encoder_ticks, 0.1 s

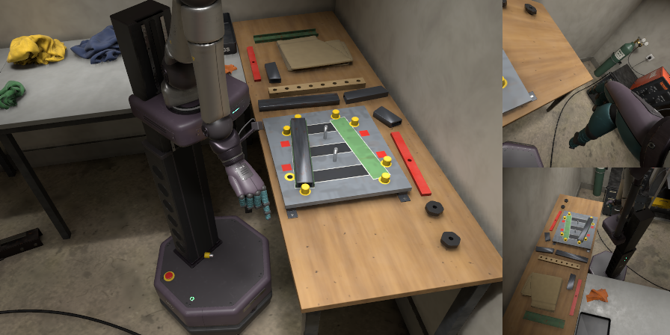R joints 17 35 0 145 -9 -37 2, 368 -62 974, 1 1 -100, 99 -17 1, 72, tips 15 -12 123, 15 106 124, 6 43 74, -10 41 66, -21 39 59. Torso joints 828. Base. Camera 890 -553 1804, -52 49 -70, 72 69 -6
2246,2445,2045,3700,1945,1622,2067,72,15,-12,123,15,106,124,6,43,74,-10,41,66,-21,39,59,828,0,0,2048

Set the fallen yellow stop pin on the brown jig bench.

2246,2445,2045,3700,1946,1622,2066,72,15,-13,123,15,106,124,6,43,74,-10,41,66,-21,40,59,828,0,0,1971
